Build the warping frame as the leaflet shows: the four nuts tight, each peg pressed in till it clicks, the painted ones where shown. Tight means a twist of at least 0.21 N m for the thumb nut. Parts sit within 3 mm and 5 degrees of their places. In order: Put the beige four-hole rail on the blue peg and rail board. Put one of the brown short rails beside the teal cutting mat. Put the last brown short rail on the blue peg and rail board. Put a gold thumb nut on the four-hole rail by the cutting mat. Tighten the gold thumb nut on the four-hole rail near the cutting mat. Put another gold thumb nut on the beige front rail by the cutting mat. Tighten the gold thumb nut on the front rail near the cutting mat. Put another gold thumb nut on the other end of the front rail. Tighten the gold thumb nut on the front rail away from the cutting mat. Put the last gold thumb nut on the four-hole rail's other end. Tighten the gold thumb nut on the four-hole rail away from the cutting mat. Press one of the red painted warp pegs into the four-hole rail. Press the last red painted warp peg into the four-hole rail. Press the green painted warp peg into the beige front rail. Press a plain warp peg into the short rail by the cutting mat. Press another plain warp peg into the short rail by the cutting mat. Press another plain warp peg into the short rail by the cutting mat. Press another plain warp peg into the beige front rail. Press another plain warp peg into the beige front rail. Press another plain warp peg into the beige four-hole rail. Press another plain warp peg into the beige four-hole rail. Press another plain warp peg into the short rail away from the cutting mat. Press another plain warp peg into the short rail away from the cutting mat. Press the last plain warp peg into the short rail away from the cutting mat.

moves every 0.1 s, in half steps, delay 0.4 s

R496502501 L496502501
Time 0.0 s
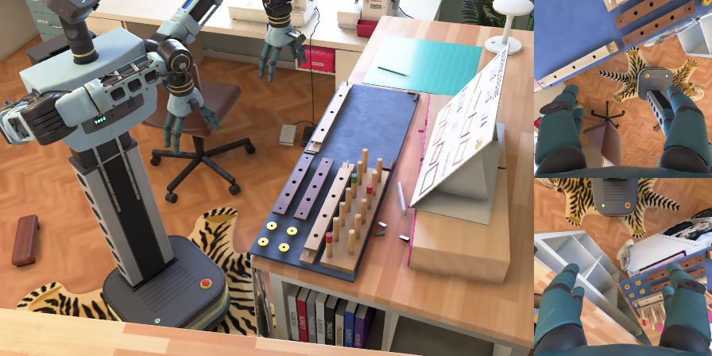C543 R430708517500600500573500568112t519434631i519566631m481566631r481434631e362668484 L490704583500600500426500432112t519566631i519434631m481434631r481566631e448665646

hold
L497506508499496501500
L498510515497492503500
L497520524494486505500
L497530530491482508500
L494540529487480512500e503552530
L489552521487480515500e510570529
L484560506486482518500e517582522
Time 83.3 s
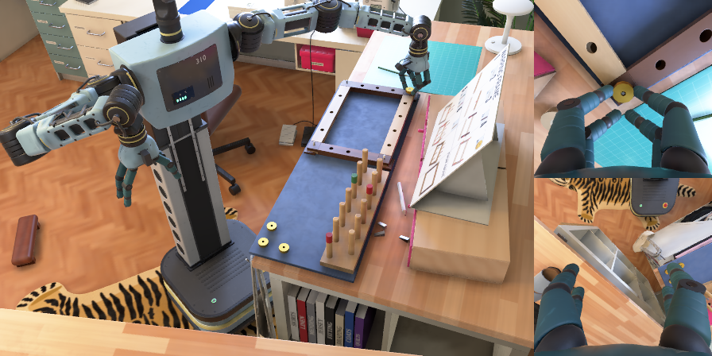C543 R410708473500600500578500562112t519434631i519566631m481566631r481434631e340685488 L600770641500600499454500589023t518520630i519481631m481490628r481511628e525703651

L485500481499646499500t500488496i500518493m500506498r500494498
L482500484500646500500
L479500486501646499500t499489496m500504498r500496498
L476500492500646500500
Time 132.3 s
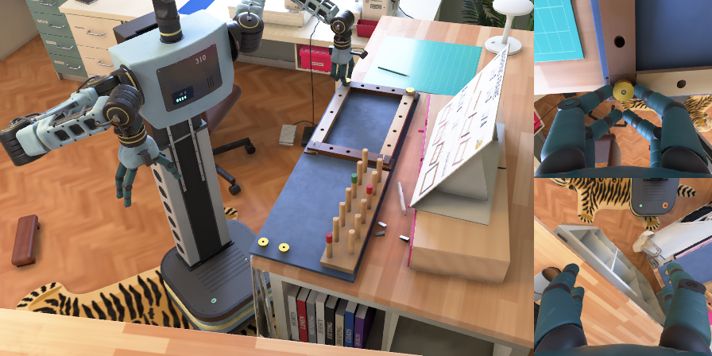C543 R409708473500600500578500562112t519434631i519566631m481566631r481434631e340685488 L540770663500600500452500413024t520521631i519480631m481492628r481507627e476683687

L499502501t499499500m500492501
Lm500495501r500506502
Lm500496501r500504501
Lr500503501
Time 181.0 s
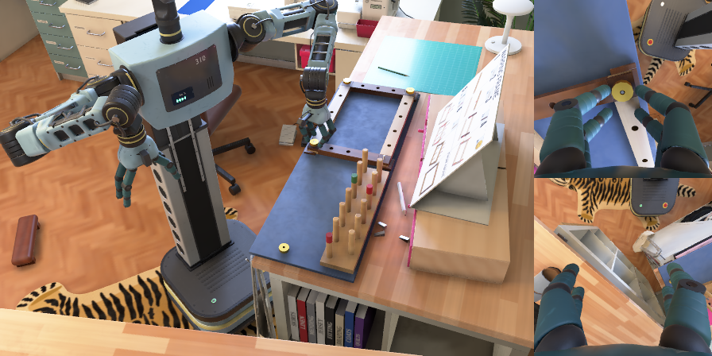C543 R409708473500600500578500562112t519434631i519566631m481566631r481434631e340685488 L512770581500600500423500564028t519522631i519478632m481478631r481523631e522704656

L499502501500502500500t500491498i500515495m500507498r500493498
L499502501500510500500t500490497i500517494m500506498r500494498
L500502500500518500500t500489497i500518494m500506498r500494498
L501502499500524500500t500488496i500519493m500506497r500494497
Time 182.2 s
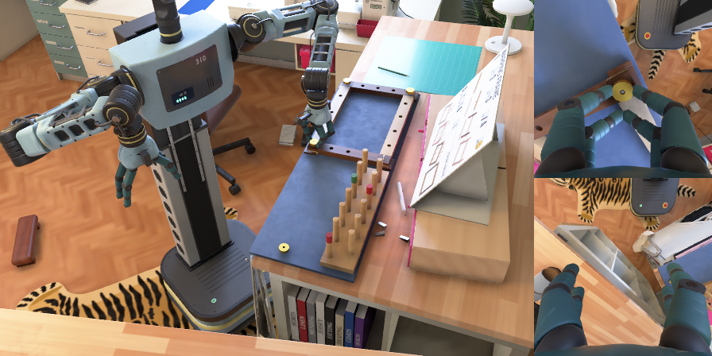C543 R409708473500600500578500562112t519434631i519566631m481566631r481434631e340685488 L513771580500600500437500578021t519518630i519481631m481494627r481506627e522705655

L500502500500516500500t499482492i500530486m500514492r500486492
L500502500500512500500t499481492i500531485m500515491r500485492
L500502500500510500500t499480491i500532484m500516490r500484491
L499502501500508500500t499479491i500533483m500517490r500483490
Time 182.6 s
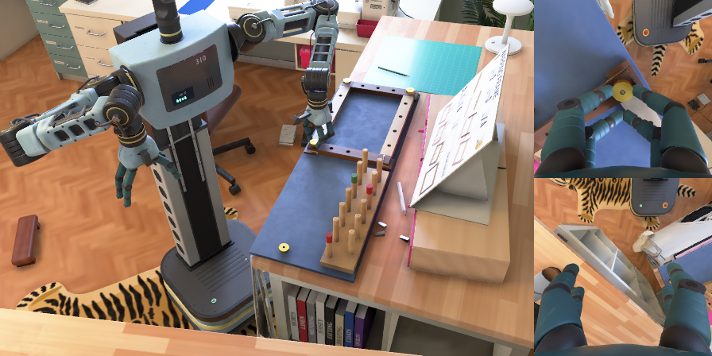C543 R409708473500600500578500562112t519434631i519566631m481566631r481434631e340685488 L514771580500600499448501585021t519518630i519481631m481495626r481506626e523705655

L499502501500508500500t499479490i500534482m500518489r500482489
L497502500500508500500t499478490i500535481m500519488r500481488
L499502499500510500500t499477489i500536480m500520487r500480488
L499502499500510500500i500537479m500521486r500479487
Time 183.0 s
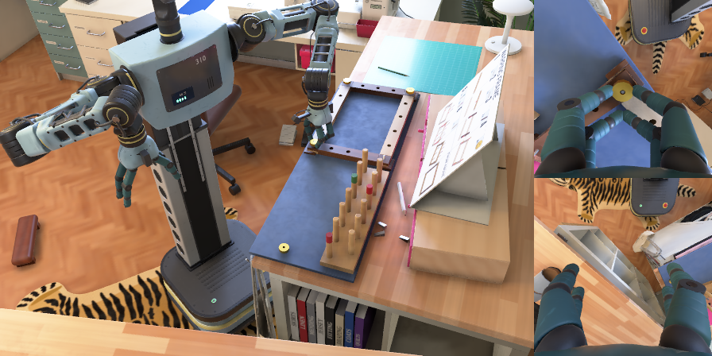C543 R409708473500600500578500562112t519434631i519566631m481566631r481434631e340685488 L514771579500600500453500588021t519518630i519481631m481495626r481506626e523705655

L500502500500510500500t499476488i500538478m500522485r500479486
L500502500500510500500t499475488i500539477r500478485
L499502499500510500500t499475487i500540476m500523484r500477484
Lt499474487i500540475m500524483r500476484
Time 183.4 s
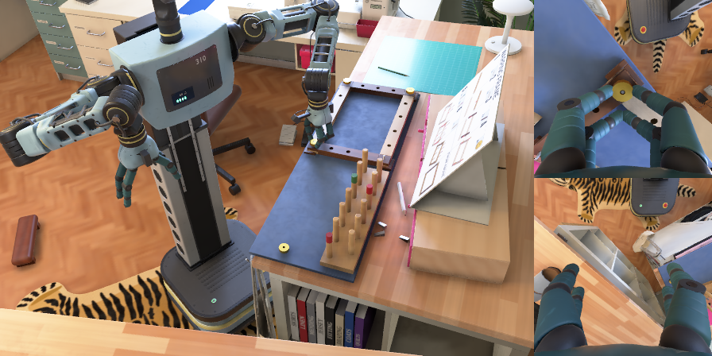C543 R409708473500600500578500562112t519434631i519566631m481566631r481434631e340685488 L514771579500600500457500590021t519518630i519481631m481495626r481505626e523705654

L499502501500508500500t499473486i500541474m500525482r500475482
L500502500500510500500
L499502499500510500500
L499502499500510500500
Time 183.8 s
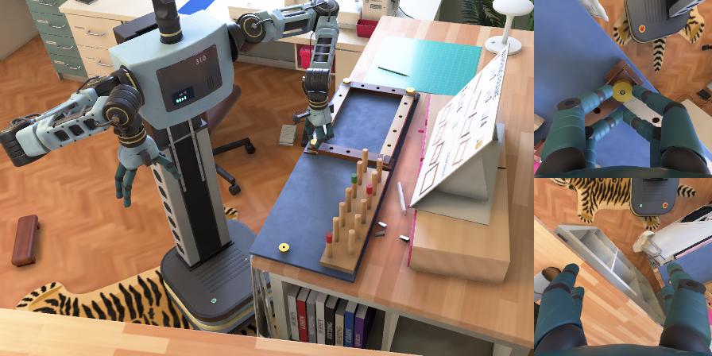C543 R409708473500600500578500562112t519434631i519566631m481566631r481434631e340685488 L514771579500600500461500592021t519518630i519481631m481495626r481505626e523706654

L499502501500498500500
hold
hold
hold
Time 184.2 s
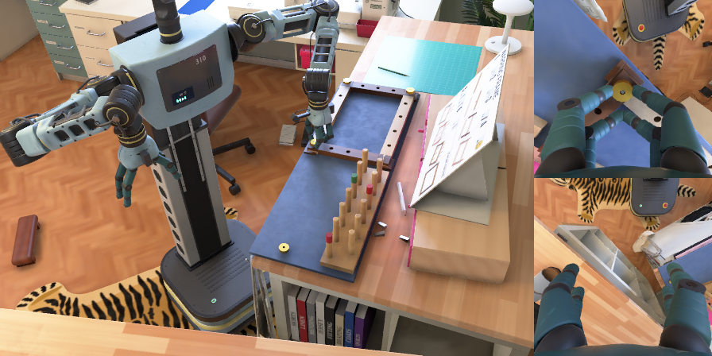C543 R409708473500600500578500562112t519434631i519566631m481566631r481434631e340685488 L514771579500600500464500593021t519518630i519481631m481495626r481505626e523706654

L499502501
Lt500486494i500523490m500514492r500487492
L499500501t501500500i500501500m500501500r500501500
Lt500502500i500498500m500498500r500502500
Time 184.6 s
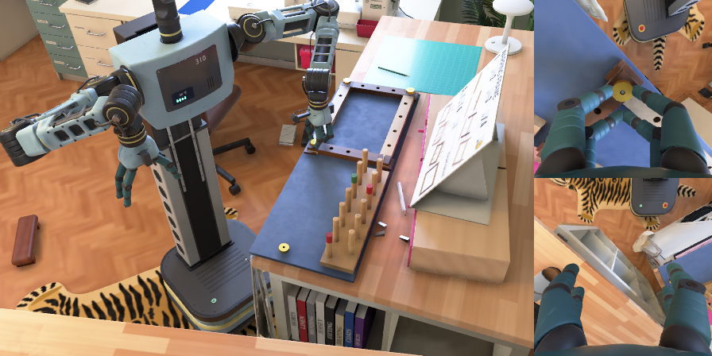C543 R409708473500600500578500562112t519434631i519566631m481566631r481434631e340685488 L514771579500600500462500593021t519518630i519481631m481495626r481505626e523706654

Lt499504500i500496500m500496500r500503500
L499498501t499506500i500494500m500488502r500511502
L499494501t499508500i500494500m500486503r500514503
L499484501t500503501i500498500m500487504r500513504
L499472501m500491503r500509503
L499458501m500494502r500506502
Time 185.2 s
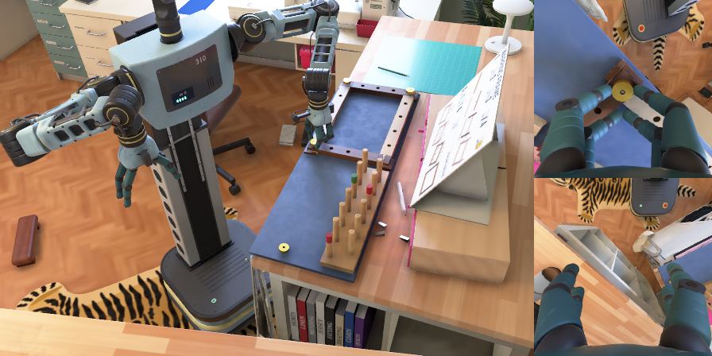C543 R409708473500600500578500562112t519434631i519566631m481566631r481434631e340685488 L514770579500600500463500593028t519521630i519477631m481492627r481508627e523706654

L499448501
L499438501
L500430503
L500432503m500499500r500501500
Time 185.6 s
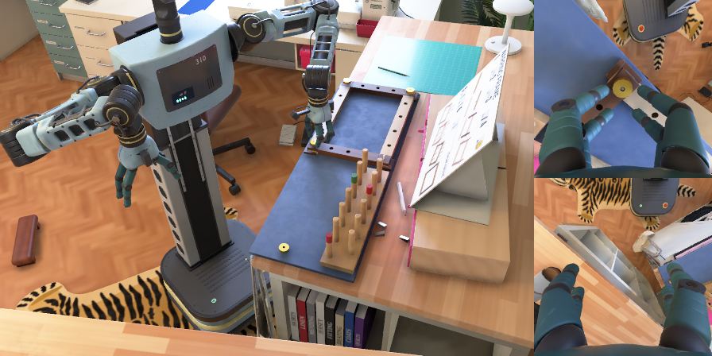C543 R409708473500600500578500562112t519434631i519566631m481566631r481434631e340685488 L514767579500600500463500593036t519526631i519474631m481478631r481522631e523705655

L499444501
L499462501
L499480501
hold
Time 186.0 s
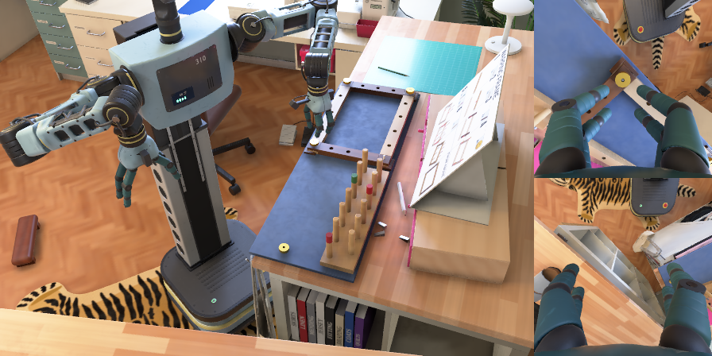C543 R409708473500600500578500562112t519434631i519566631m481566631r481434631e340685488 L514757579500600499463501593035t519526631i519474631m481475632r481525631e523702655

hold
hold
hold
B501499496
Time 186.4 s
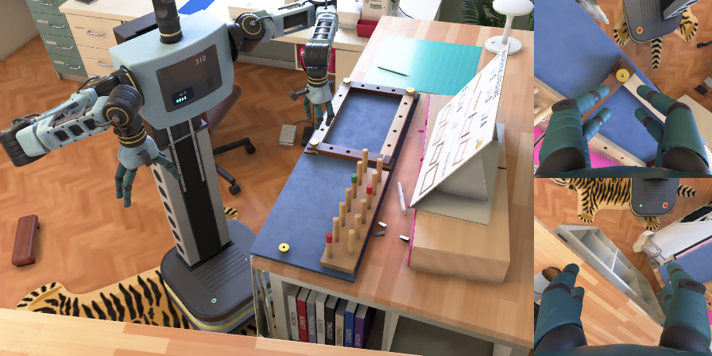C543 R409708473500600500578500562112t519434631i519566631m481566631r481434631e340685488 L514750579500600500463500593035t519526631i519474631m481475632r481525631e523701655

B502496483
B504492466
B506488450
B508485440
B509484436
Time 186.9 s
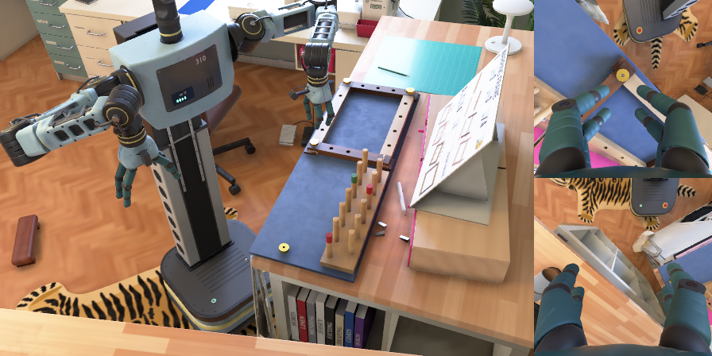C543 R409708473500600500579500562112t519434631i519566631m481566631r481434631e340685488 L514750579500600500463500593035t519526631i519474631m481475632r481525631e523701654

B508485438
B506487446
B505491460
B503495477
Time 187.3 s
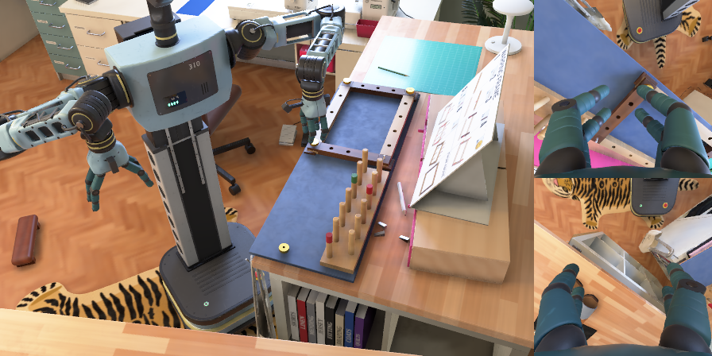C543 R389708469500600500586500550112t519434631i519566631m481566631r481434631e323685493 L508750559499600500477500597035t519526631i519474631m481475632r481525631e527702633

hold
hold
hold
hold
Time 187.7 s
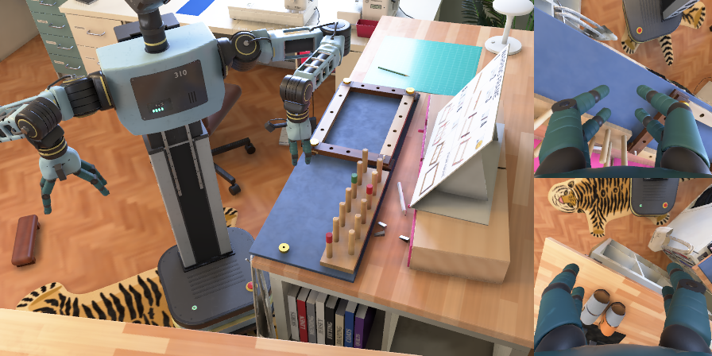C543 R365708467500600500593500536112t519434631i519566631m481566631r481434631e304685502 L497750537500600500493500600035t519526631i519474631m481475632r481525631e529702607

hold
hold
hold
hold
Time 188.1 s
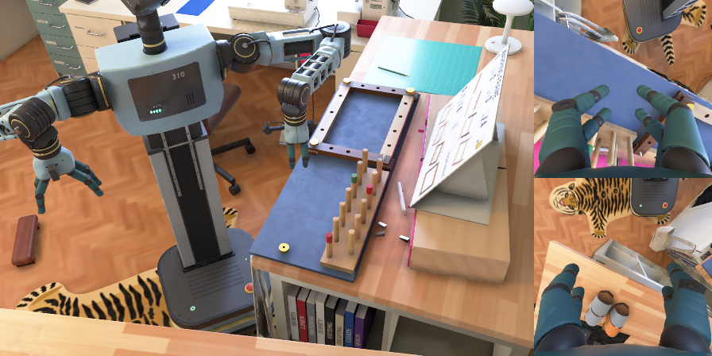C543 R364708468500600500594500535112t519434631i519566631m481566631r481434631e303685503 L496750536500600500494500600035t519526631i519474631m481475632r481525631e528701605

hold
L494502481500464500500
L488502457500428500500
L482502438500400500500
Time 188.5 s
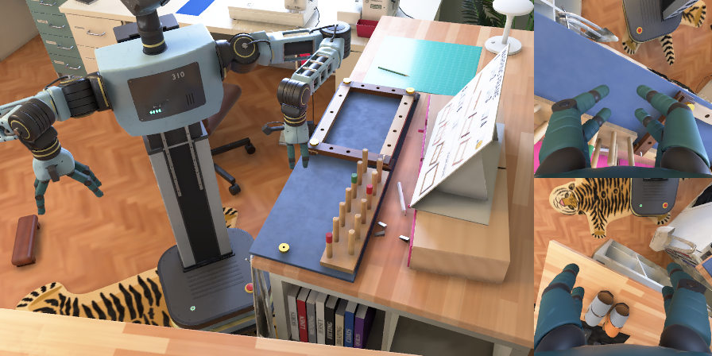C543 R364708467500600500594500534112t519434631i519566631m481566631r481434631e303685503 L496750535500600500494500600035t519526631i519474631m481475632r481525631e529701605

L479502432500388500500
L479502432500384500500
L479502432499384499500
L479502432499384499500
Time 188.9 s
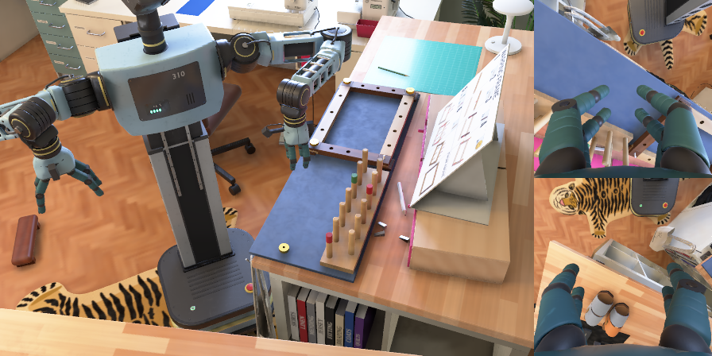C543 R364708468500600500594500534112t519434631i519566631m481566631r481434631e303685503 L496750534500600500485500599035t519526631i519474631m481475632r481525631e529704601

L479502432499384499500e485514419
L478502431499384499500e487498423
L478502431499384499500e485486424
L479502430499384499500e482482424
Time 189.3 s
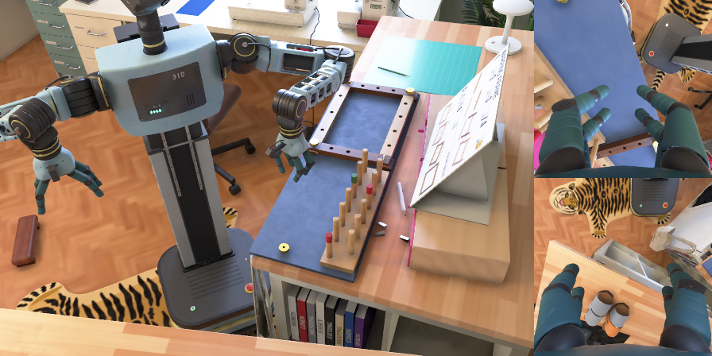C543 R364708467500600500594500535112t519434631i519566631m481566631r481434631e303685503 L493750522499600500425499566035t519526631i519474631m481475632r481525631e528713588

L479502430499384499500e481482428
L479504427499382499500e474484424
L478506425497382500500e469486425
L479508427497382500500e471482432
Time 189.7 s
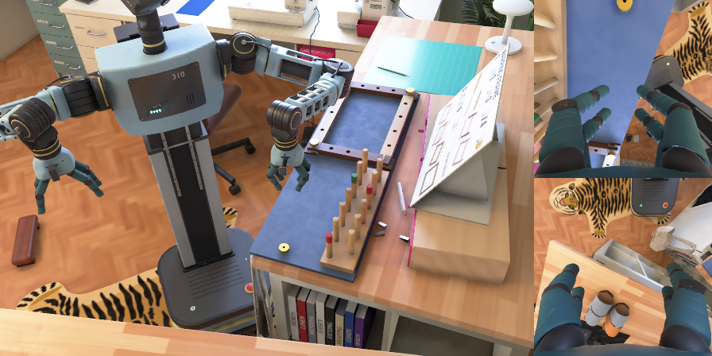C543 R364708468500600500594500535112t519434631i519566631m481566631r481434631e303685503 L489750510500600501400500508035t519526631i519474631m481475632r481525631e526715575

L481510431497384500500e469484436
L482514435499384499500
L483518443499384499500
L484522447497384500500
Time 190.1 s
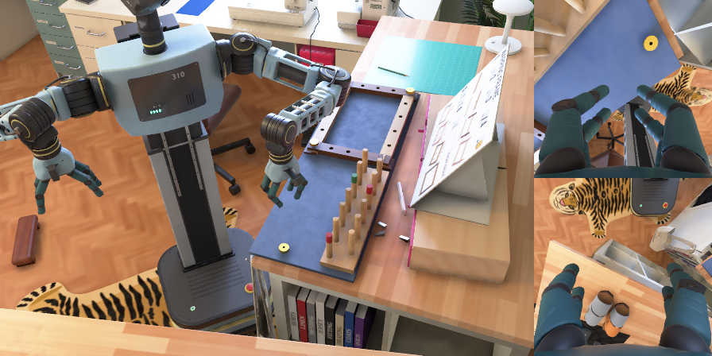C543 R364708468500600500594500535112t519434631i519566631m481566631r481434631e303685503 L486750498500600501416501446035t519526631i519474631m481475632r481525631e522714563

L487526453497384500500
L488532457497394500500
L489538461499410499500
L490552466500440500500
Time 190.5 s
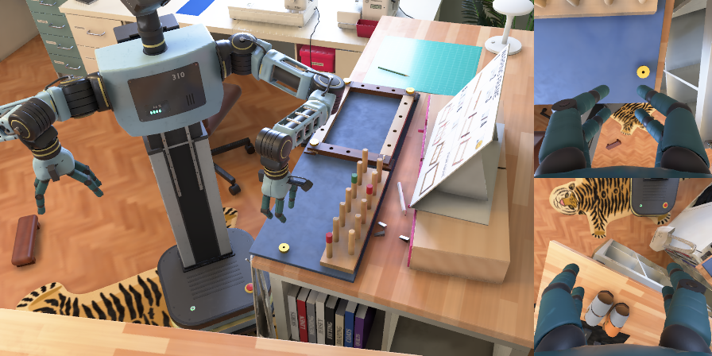C543 R364708468500600500594500535112t519434631i519566631m481566631r481434631e303685503 L483752488500600501458501409035t519526631i519474631m481475632r481525631e517713554

L492562467
L493562477497486500500
L496554487
L499536496
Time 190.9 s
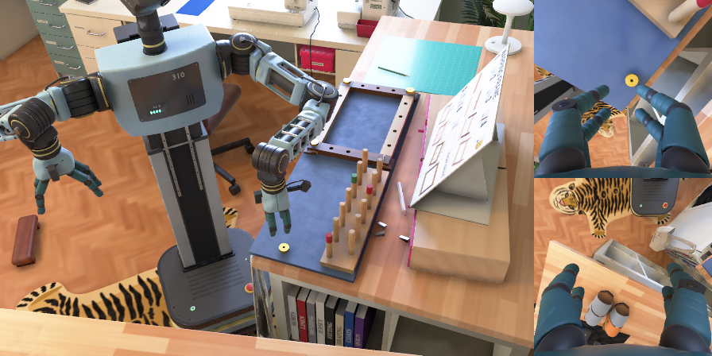C543 R364708468500600500594500535112t519434631i519566631m481566631r481434631e303685503 L481756480500600501519501402035t519526631i519474631m481475632r481525631e512715548

hold
hold
hold
hold
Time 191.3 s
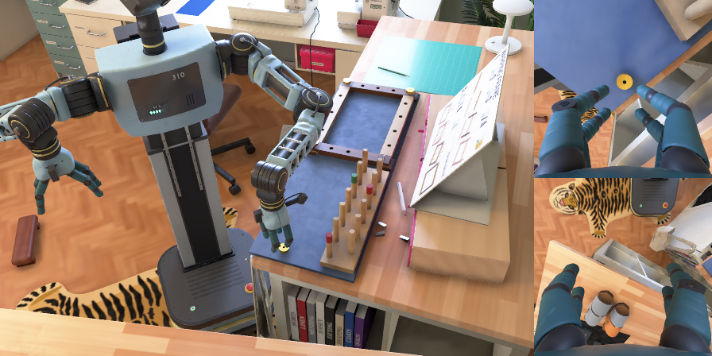C543 R364708467500600500594500535112t519434631i519566631m481566631r481434631e303685503 L479766475500600501539501408035t519526631i519474631m481475632r481525631e508718545

hold
hold
hold
hold
hold
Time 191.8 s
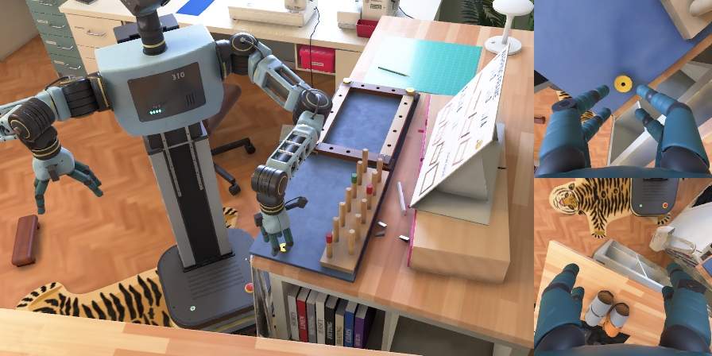C543 R364708468500600500594500534112t519434631i519566631m481566631r481434631e303685503 L479768474500600500539500408035t519526631i519474631m481475632r481525631e508719546

L503502503
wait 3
L500500503
hold
hold
L499518501
L497534500
L497542500
L499540501500500500500t500494500i500506500m500507500r500494500
L500530503t500488500i500512500m500513500r500488500
Lt500488500i500512500r500488500
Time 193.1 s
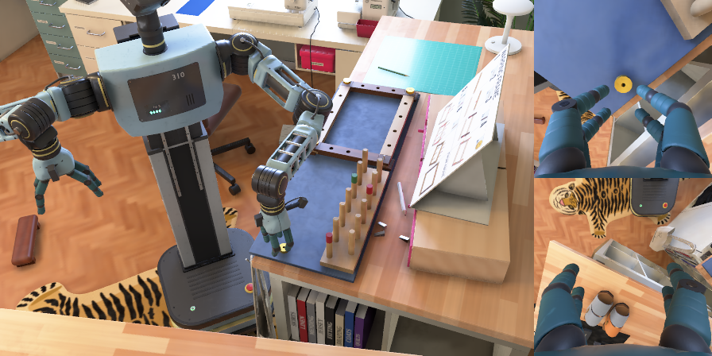C543 R364708468500600500594500535112t519434631i519566631m481566631r481434631e303685503 L479769474500600500539500408035t519526631i519474631m481475632r481525631e508719546

Lt500498499i500504499m500504498r500496499
Lt500495497i500509496m500506496r500495497
L500500503t500491495i500515493m500510494r500490494
L501488501t500490496i500515494m500511495
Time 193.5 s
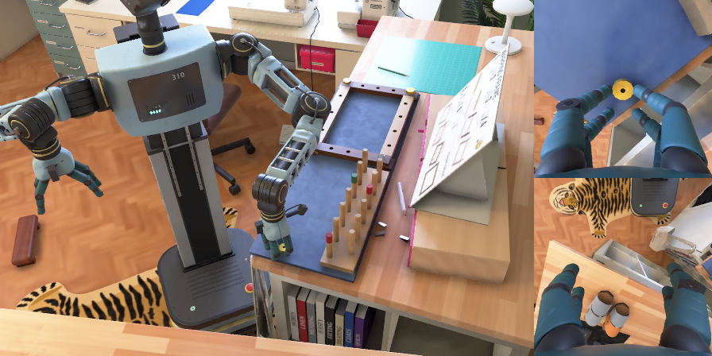C543 R364708467500600500594500535112t519434631i519566631m481566631r481434631e303685503 L479775474500600500539500408023t519519632i519480632m481482632r481518631e507722546

L503460503t500488496i500517494m500509496r500491496
L507432507m500505499
L515404516m500504499r500496499
L527388527500496500500
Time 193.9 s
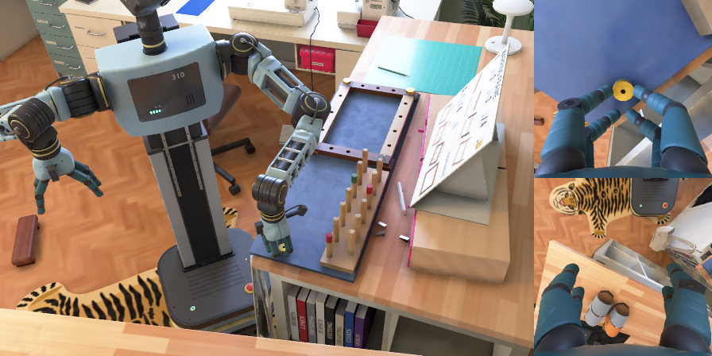C543 R364708467500600500594500534112t519434631i519566631m481566631r481434631e303685503 L479775474500600500539500408022t519519631i519481631m481491627r481510628e507722546

L542390540500478500500
L556404552501456501500e545450537
L571424566501430501500e553454555
L584444578503410500500e555462569
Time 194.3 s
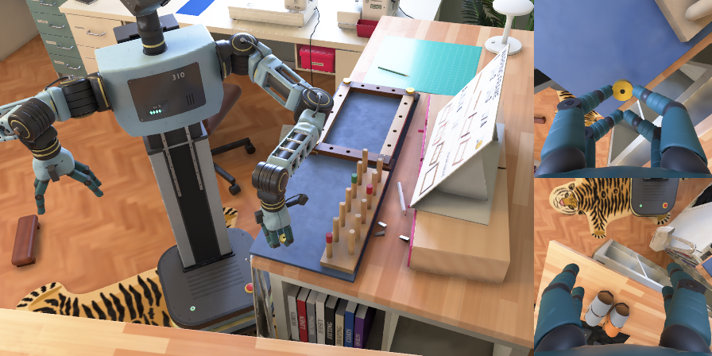C543 R364708467500600500594500535112t519434631i519566631m481566631r481434631e303685503 L480764475500600500539500408022t519518630i519481631m481494627r481507627e509719546

L594462588503398500500e556472585
L602478594503396500500
L605490597501396501500
L606498598501398501500
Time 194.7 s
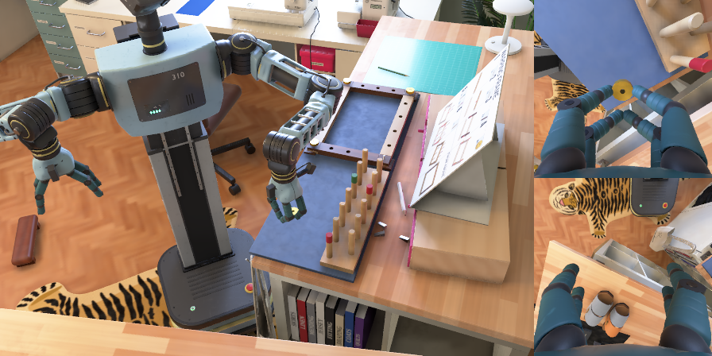C543 R364708467500600500594500535112t519434631i519566631m481566631r481434631e303685503 L489749483500600499561500421022t519518630i519480631m481494627r481507627e516712552

L606500598501400501500
L606502601503402500500
L606500598503402500500
L604500600503402500500
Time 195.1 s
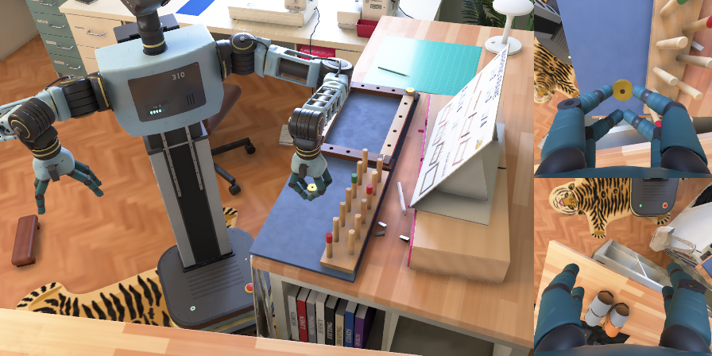C543 R364708468500600500594500534112t519434631i519566631m481566631r481434631e303685503 L505745498500600499594500466022t519518630i519480631m481494627r481507627e525709568

L604500600501402499500
L604502600501402499500
L604502600501402499500
L605500597500402500500
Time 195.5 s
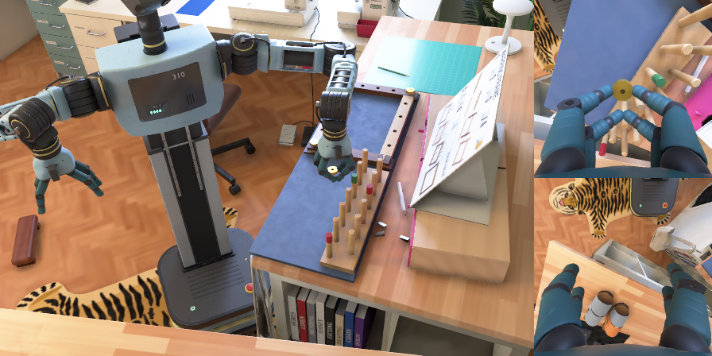C543 R364708468500600500594500535112t519434631i519566631m481566631r481434631e303685503 L520745511499600499599501513022t519518630i519480631m481494627r481507627e529706587

L605502597500404500500
L603506598501406499500
L602516597501404499500
L596526594501402499500
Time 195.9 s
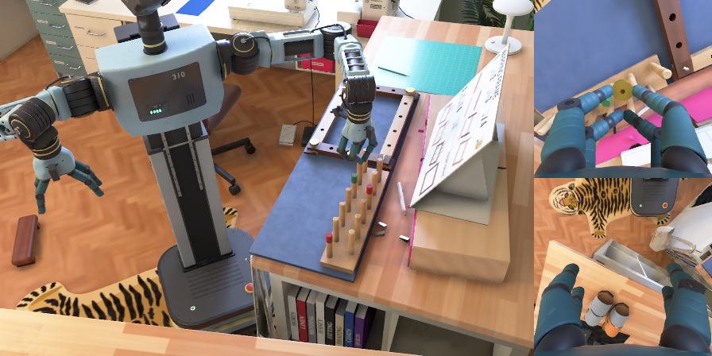C543 R364708468500600500594500535112t519434631i519566631m481566631r481434631e303685503 L539745529499600500573501568022t519518630i519480631m481494627r481507627e529701603

L588544585501412499500
L574560573501426499500
L557574556501448499500
L539580540500468497500
